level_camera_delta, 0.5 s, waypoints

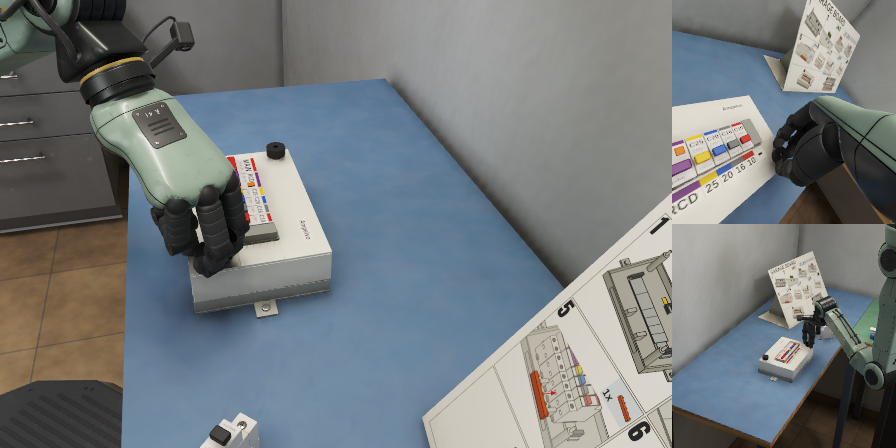R -125 371 436, 0 100 0, 72 0 -69, 12, tips 13 40 148, 32 72 150, 7 70 149, -13 52 67. Base. Camera 451, 2 61 79, 100 -3 0

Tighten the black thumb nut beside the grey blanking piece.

R501499499500503500488t516538483i495481492m500485492r500500500 B500500500
